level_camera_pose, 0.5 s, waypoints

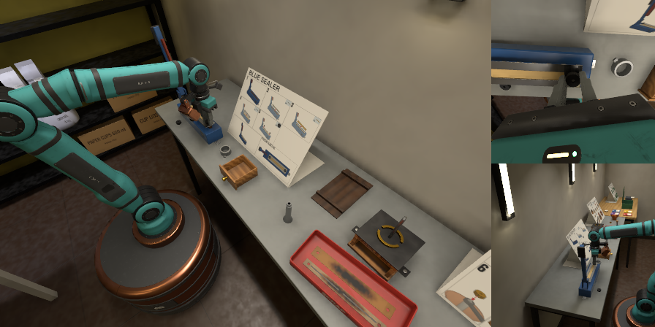R -220 615 830, 0 100 0, 78 0 -63, 25. Base. Camera 710, -7 74 67, 100 9 0
R445654457500600500578500437025 B500500500

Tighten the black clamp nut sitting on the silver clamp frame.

R445654457500600500577500436041
